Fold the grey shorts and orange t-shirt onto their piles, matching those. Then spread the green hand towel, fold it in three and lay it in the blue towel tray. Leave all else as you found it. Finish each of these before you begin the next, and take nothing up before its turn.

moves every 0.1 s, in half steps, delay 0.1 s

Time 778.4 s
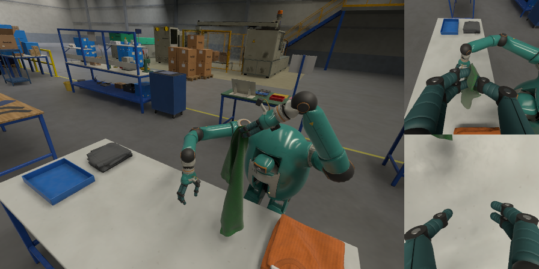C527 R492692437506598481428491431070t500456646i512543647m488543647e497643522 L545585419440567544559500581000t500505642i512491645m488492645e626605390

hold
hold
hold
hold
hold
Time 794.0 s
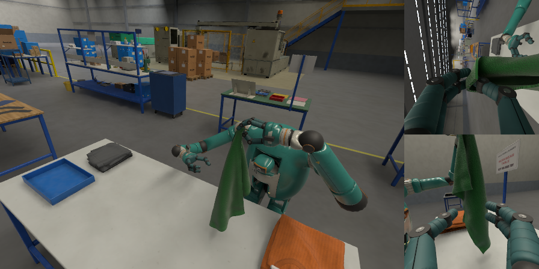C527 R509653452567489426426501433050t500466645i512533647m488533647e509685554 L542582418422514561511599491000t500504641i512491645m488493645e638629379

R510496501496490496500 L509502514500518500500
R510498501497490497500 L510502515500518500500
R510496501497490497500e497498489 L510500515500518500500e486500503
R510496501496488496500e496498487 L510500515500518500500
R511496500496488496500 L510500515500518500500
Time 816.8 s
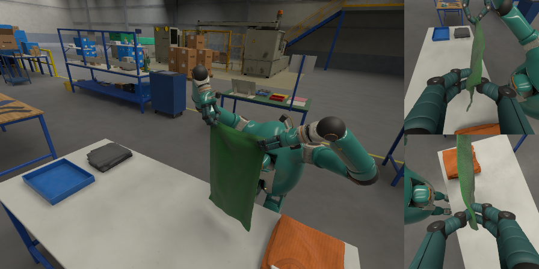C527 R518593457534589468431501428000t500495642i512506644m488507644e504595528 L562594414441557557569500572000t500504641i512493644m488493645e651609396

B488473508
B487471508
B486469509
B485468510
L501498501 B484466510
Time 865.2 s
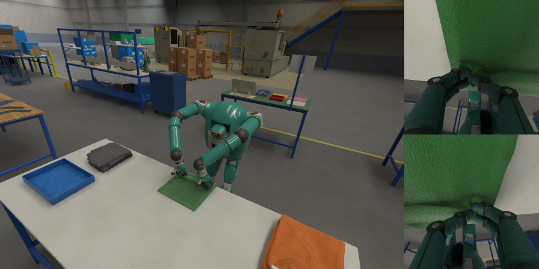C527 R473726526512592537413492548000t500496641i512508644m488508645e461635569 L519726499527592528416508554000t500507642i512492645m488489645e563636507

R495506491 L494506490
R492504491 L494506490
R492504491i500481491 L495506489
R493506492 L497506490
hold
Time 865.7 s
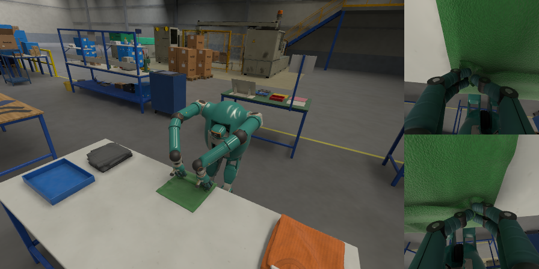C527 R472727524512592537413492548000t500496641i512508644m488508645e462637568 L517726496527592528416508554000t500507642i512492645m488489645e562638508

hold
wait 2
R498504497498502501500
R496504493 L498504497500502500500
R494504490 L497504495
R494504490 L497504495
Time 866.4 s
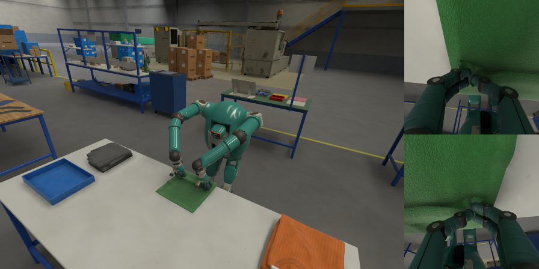C527 R472727523512593536413492549000t500495641i512508644m488508645e462638567 L517726496527592527416508554000t500507642i512492645m488489645e561638508

R495506491 L499504494
R495506491
R495506491 L500506496
R494506490 L497506495
R494506490 L497504495
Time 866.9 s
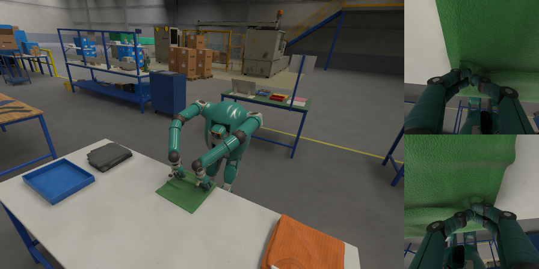C527 R470727520512593536413492549000t500495641i512508644m488508645e464640566 L517726495527592527416508554000t500507642i512492645m488489645e561639508

R495506491 L499504494
R496506493
hold
L499506498
hold
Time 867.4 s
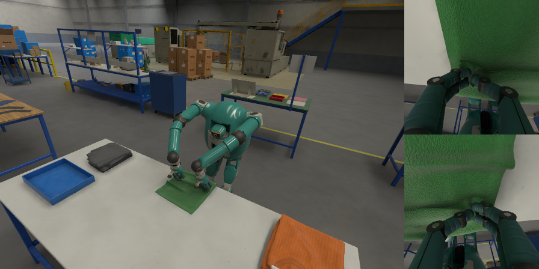C527 R470727519512593536413492549000t500495641i512508644m488508645e466642566 L516726494527592527416508554000t500507642i512492645m488489645e560639509

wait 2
R498500501503500501500 L499500498
R499494503503498501500 L500496500
R503488505504498500500 L500490500501500497500
R504482507504498500500 L500482500502502496500
R505476509504498500500 L499478503504502495500
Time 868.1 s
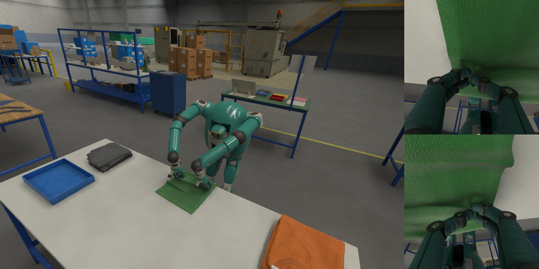C527 R470725520511592538413491548000t500495641i512508645m488508645e466640566 L516724494528592528417509554000t500507642i512492645m488489645e560638509

R506474510507498500500 L500478504504500495500
R507476512509500499500 L500478504504500495500
R507478512506500499500 L503478505504502495500
R508476514505500497500 L505478509504502495500
R509474515505500497500 L507476512504500495500
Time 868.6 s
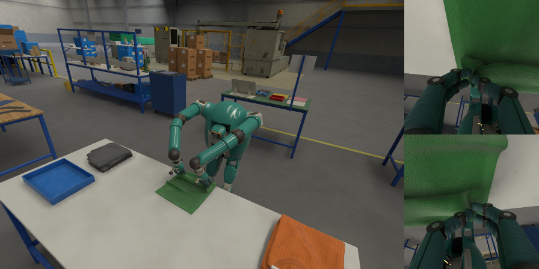C527 R471718523511590543412489547000t500495641i512508645m488508645e464635566 L517718495532590530418511556000t500507642i512492645m488489645e559636509

R510476517505500497500 L509474515505500497500
R510476517507500496500 L511476519505500497500
R511480519507500496500 L512480521505500497500
R511484519505500497500e493478504 L512484521507500496500
R513490522507500496500 L513490522507500496500e509484495
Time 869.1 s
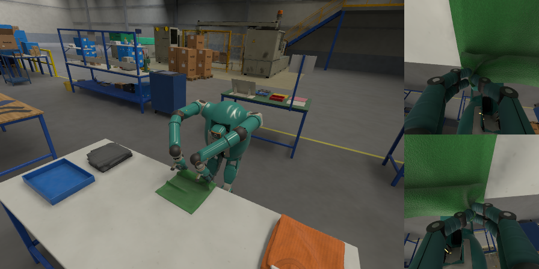C527 R474711527514587548412489546000t500495641i512508645m488508645e462630568 L520711500535587534418511556000t500507642i512492645m488489645e562631507

R513496522507500496500 L515498524507500496500e505490497
R508504516507500496500 L509502515507500496500
R504508507507500496500 L504506507508500498500
R500520500507500496500 L500518500507500496500
R496522493 L496524493
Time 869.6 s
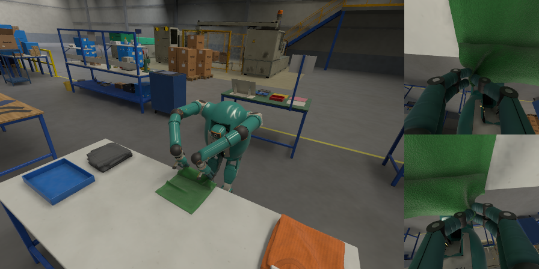C527 R477712532517583553411490545000t500495641i512508645m488508645e462632568 L522711504538584540418510557000t500507642i512492645m488489645e562632508

R494522490502500499500 L495524491503500498500
R495518491 L497518490
R497510495 L497512495
R499504498
hold
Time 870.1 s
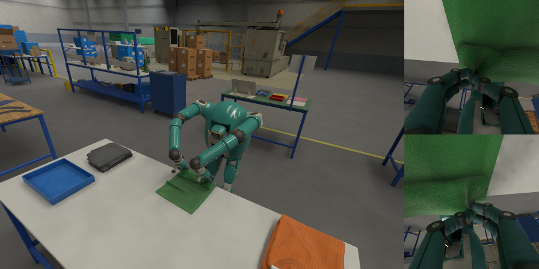C527 R476716529518582554411490545000t500495641i512508645m488508645e464637566 L521716502539582541419510557000t500507642i512492645m488489645e559638509

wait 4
L500502500
hold
hold
hold
R502496503 L502494503498500501500
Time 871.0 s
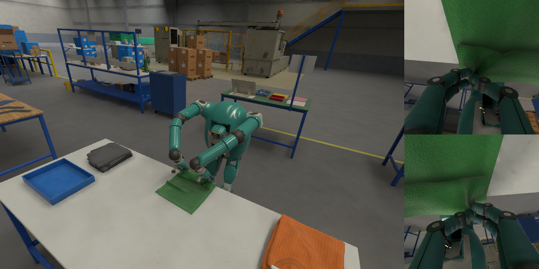C527 R476716529518582554411490545000t500495641i512508645m488508645e464637566 L521716502539582541419510557000t500507642i512492645m488489645e559638509

R504490507498500501500 L503488505497500502500
R505482509497500502500 L505482509495500503500
R507478512495500503500 L506478513495500503500
R509474515493500504500 L507474515493500504500
R510472517493500504500 L509470515493500504500
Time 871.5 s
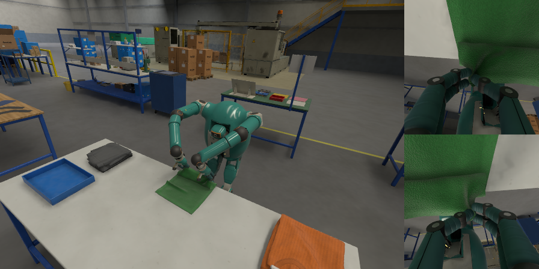C527 R477711532516585550412489546000t500495641i512508645m488508645e460629569 L522711505537585537418511557000t500507642i512492645m488489645e564629506

R510472517493500504500 L510470517493498504500
R511472519493500504500 L511472519494498506500e524452497
R511472519493500504500 L511472519494500506500e522452498
R511472519493500504500 L511472519493500504500
R512476521493500504500e493456519 L511476522493500504500
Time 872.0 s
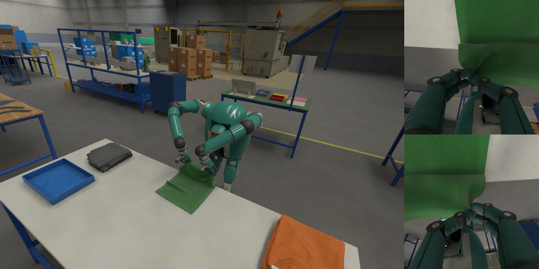C527 R480704537512589545412489546000t500495641i512508645m488508645e455617575 L526704510533589532417511555000t500507642i512492645m488489645e571617505

R512470521491500505500 L511470519491500505500
R513472522493500504500 L512470521491500505500
R513474522493500504500 L512474523493500504500
R513474522493500504500 L512474523493500504500
R513476522491500505500 L513476522493500504500
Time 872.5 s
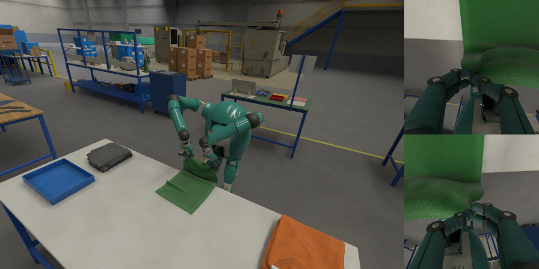C527 R484696543508592538413488547000t500495641i512508645m488508645e453606581 L529696516529593525417511555000t500507642i512492645m488489645e577607506

R515482524493500504500 L515480524493500504500
R514486527493500504500 L516486526493500504500
R515490524 L515492524495500503500
R513494522497500502500 L513494522497500502500
R511498519 L511496519
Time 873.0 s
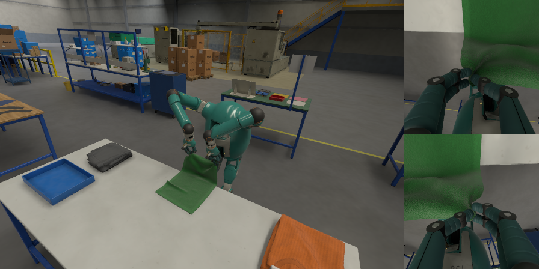C527 R488693549505595532413488548000t500495641i512508645m488508644e452599586 L533693522526595519417512554000t500507642i512492645m488489645e582600507

R508498514 L507498512
R502502503502500499500 L502504503502500499500
R497508495503500498500 L498508497503500498500
R494516490507500496500 L494514490507500496500
R493518488509500495500 L492518486509500495500
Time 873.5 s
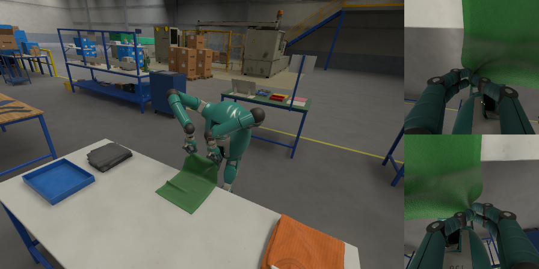C527 R488694550506594534413488547000t500495641i512508645m488508645e452601585 L533694523527594521417511554000t500507642i512492645m488489645e582602507

R491520485509500495500 L491522485509500495500
R489522481509500495500 L490520483509500495500
R488522479509500495500 L489520481509500495500
R489520481507500496500 L488522479507500496500
R488518479507500496500 L488520479505500497500
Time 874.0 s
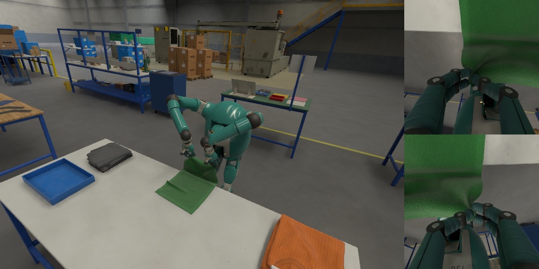C527 R485700545511590542412489547000t500495641i512508645m488508645e452609580 L530700518531590529417511555000t500507642i512492645m488489645e577610505

R488518479507500496500 L489518478507500496500
R488520479507500496500e514526480 L489520478507500496500
R489520478505500497500 L488520479507500496500
R487518478505500497500 L488520479505500497500
R488520479505500497500 L488520479505500497500
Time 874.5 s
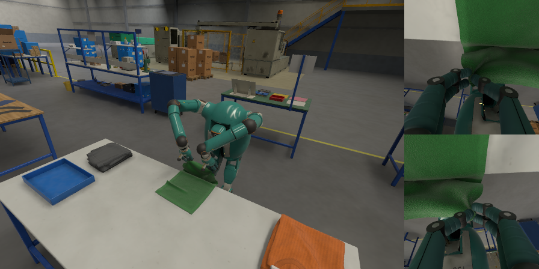C527 R482705540514587547412489546000t500495641i512508645m488508645e455617575 L527705513535587534418511556000t500507642i512492645m488489645e571619505

R488520479505500497500 L488520479503500498500
R488520479503500498500 L490520480503500498500
R489520481503500498500 L490520480505500497500
R489520481505500497500 L489518481505500497500
R488520479505500497500 L486520481503500498500
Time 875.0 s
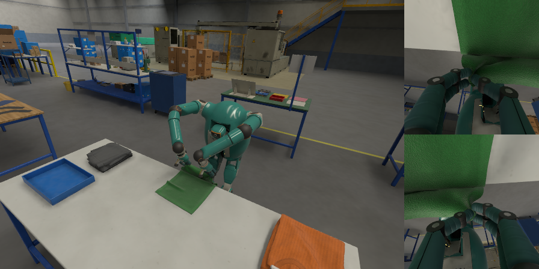C527 R479710534517584551412490545000t500495641i512508645m488508645e459627570 L524710507537585539418510556000t500507642i512492645m488489645e566628506

R488520479504500500500 L488520479503500498500
R489518481504498500500 L491518482503500498500
R491516485503498498500 L492516484503502498500
R494514490 L493514488
R495510491 L496510493502500499500
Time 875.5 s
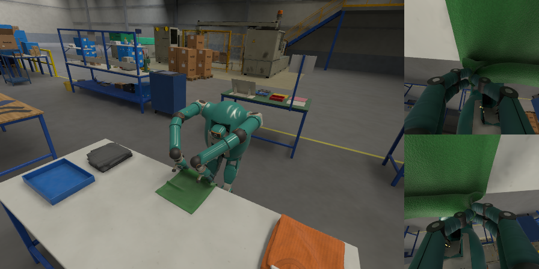C527 R476715530517582554411490545000t500495641i512508645m488508645e464636566 L521715503539583541418510557000t500507642i512492645m488489645e560637509

L498504497
hold
hold
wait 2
R499500498502500499500t500518489i500482491m500482491 L501500497i500519490
R498500497t500517490i500483492m500483492 L500500496t500481490i500517492m500519492
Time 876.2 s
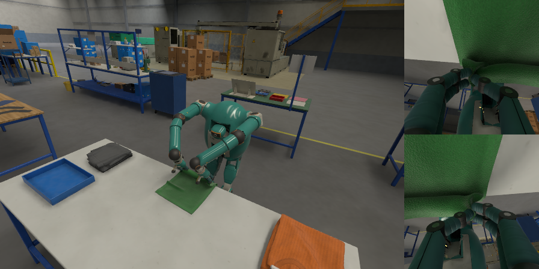C527 R475715529517582554411489544000t500495641i512508645m488508645e465638566 L521715502539582541418510557000t500507642i512492645m488489645e559638509

R498502497t500511495i500488495m500488495 L500502496t500486493i500513494m500514494
R496502498500502500500t500499501i500498499m500499499 L500502496t500488495i500511495m500513495
Rt500490504i500505502m500506502 L500500496t500493497i500507497m500509496
R497500499t500487504i500508501m500509501 L500500496t500503501i500498500m500500499
R496500498t500486504i500509502m500509502 L500500496499500498500t500509503i500493501m500495501
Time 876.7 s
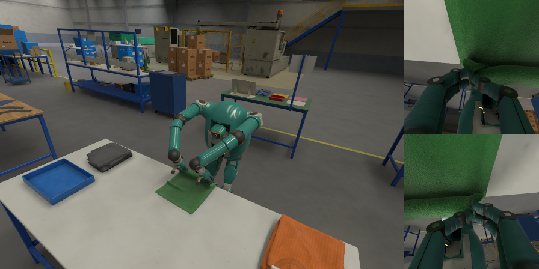C527 R475715529518582555411490545003t500490644i512510646m488511646e466639566 L521715501539582541418510557000t500507642i512491645m488489646e559639510

R496502498t500493502i500506501m500506501 L500502496t500511503i500492501m500494501
R496502498t500496500i500504500m500504500 Lt500511502i500491501m500492501
R496500498t500497500i500504500m500503500 L501500497t500506501i500495501
R496500498m500503500 L500500496t500505500i500495500m500495500
Rt500497500i500504500m500503500 L500502496t500504500i500496500m500496500
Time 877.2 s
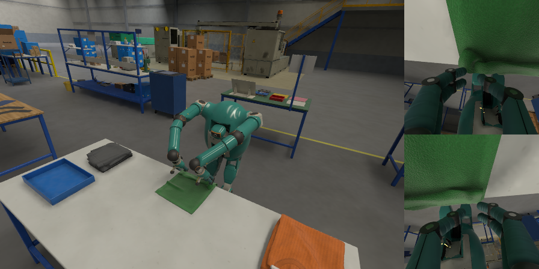C527 R474715528518582555411490545023t500479646i512519647m488519647e467640565 L521715500539582541418511557021t500520645i512482647m488482646e558640510

R497500499t500497500i500503500m500504500 L500502496t500504500i500496500m500496500
R496500498i500503500 L500500496t500503500i500496500m500496500
R492496495497500502500t500498500 L499496491497500502500
R488492491492500502500t500497500i500503500m500503500 L499492487493500504500t500503500i500497500m500497500
R479486489488500507500 L498486478490500506500e509468492
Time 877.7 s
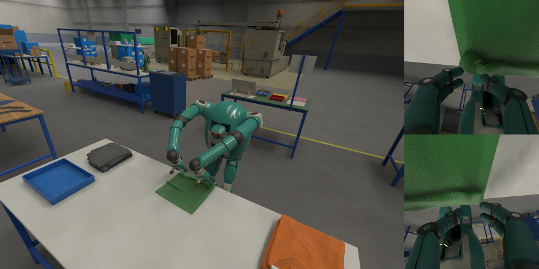C527 R472715527518583553412490545030t500476646i512523647m488523647e466639566 L520715498538583540418511557031t500524645i512477647m488477646e558639510

R476484487485500509500t500497500i500503500m500503500 L498482471486500508500t500503500i500497500m500497500e513462490
R474480481483500510500i500503500m500503500 L495478465483500510500e519460489
R473476474480500510500 L493474465479500512500i500498500e521460492
R476476475478502511500 L489476467481500514500t500501500e521462492
R476470472476502510500 L486472466482500516500e522458494
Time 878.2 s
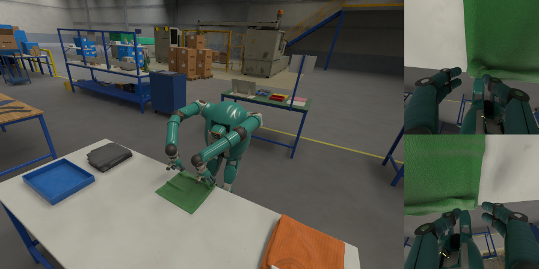C527 R465710522510591540412489547037t500473646i512527647m488527647e461629569 L519710489530592527417511555037t500528645i512473647m488474647e563629507

R476474472477502509500 L486474469482500516500
R478470471477500509500e489458513 L484470465480498517500
R478474471477500509500 L484474465480498517500
R480482470477502509500 L483480468482500516500
R481490469482502509500 L481488469484500512500
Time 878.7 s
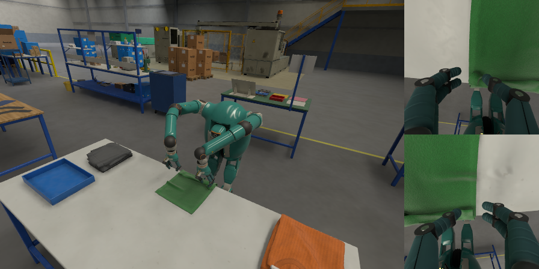C527 R459703513502598519414492550038t500473646i512527647m488527647e457619573 L515703480515598509415508552038t500528645i512473647m488473647e568620506

R480498468485500507500 L479496469487500510500
R483506464489500505500 L476506468491500508500
R486512462490500503500 L474512469492500507500
R492516463492500502500 L473516474494500506500
R494516466492500502500 L475518478496500505500
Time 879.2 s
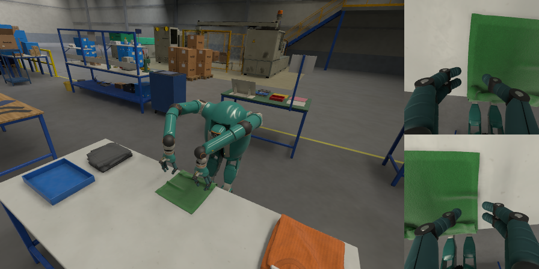C527 R455704503497600507414494551038t500473646i512527647m488527647e460624570 L508704471507600500415506552038t500528645i512473647m488473647e565624507

R493516474 L481516484495500503500
R496512482497500502500 L486512488497500502500
R499508491 L491508494
R500502496498500501500
R500500500
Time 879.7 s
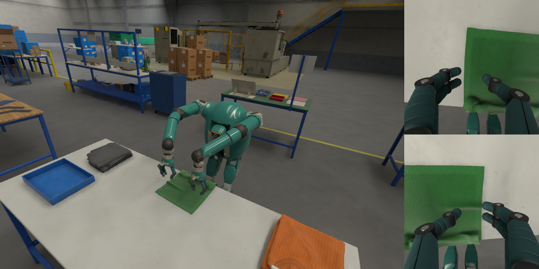C527 R453707498496600504415495552038t500473646i512527647m488527647e463628568 L504707468505600497415506552038t500528645i512473647m488473647e561629508

hold
hold
R499498503498496501500 L504498502497504502500
R501498509496490505500 L509496506494508501500
R504496514495486508500e484462517 L512494512491514501500
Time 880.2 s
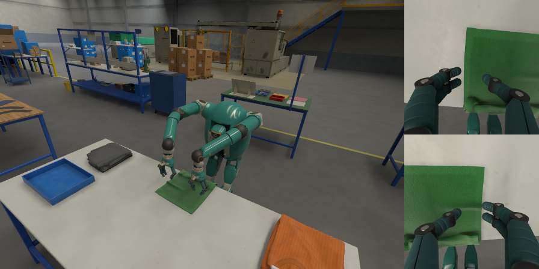C527 R453707499495600502413494550038t500473646i512527647m488527647e461626569 L504707468504600496416506553038t500528645i512473647m488473647e564626507

R506496517494482509500e484458519 L515494517489520502500
R505494520492476510500e480456524 L520494518488524503500e532452495
R506494525492474510500e481454526 L520492518488526503500
R508496525492474510500 L521496520487526501500
R509498523491474512500 L521498520485526502500
